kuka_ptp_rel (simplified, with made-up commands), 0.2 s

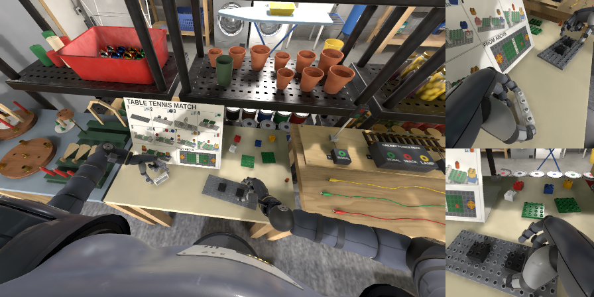R joints 33 41 -92 117 -17 -51 125, 367 -11 803, 4 60 -80, 100 -8 -1, 40, tips 16 8 125, 15 84 126, 7 43 69, -10 40 59, -21 39 54. L joints -5 43 4 75 99 -85 -45, 351 356 798, -42 -55 -73, -80 61 0, 39, tips 15 -10 124, 15 -84 125, 6 -43 74, -10 -40 65, -21 -39 59. Torso joints 756. Camera 120 16 1456, 55 12 -83, 22 -98 0

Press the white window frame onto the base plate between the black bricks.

R: PTP_REL {A1 4.75, A2 0.75, A3 -0.20, A4 0.49, A5 5.55, A6 1.22, A7 -1.89}
R: GRIP(53.9)
R: SET_index({index_x 0.0, index_y 2.1, index_z 0.1})
R: SET_middle({middle_x 0.0, middle_y -0.4, middle_z 3.4})
L: PTP_REL {A1 0.36, A2 -0.08, A3 -0.20, A4 -0.56, A5 -0.06, A6 -0.11, A7 -0.25}
L: GRIP(22.7)
L: SET_thumb({thumb_x 1.9, thumb_y -16.8, thumb_z -5.0})
L: SET_index({index_x 2.1, index_y 16.4, index_z -5.0})
L: SET_middle({middle_x 0.0, middle_y 0.0, middle_z -1.0})
L: SET_ring({ring_x 0.0, ring_y 1.0, ring_z -1.0})
L: SET_little({little_x 1.0, little_y 0.0, little_z -1.5})
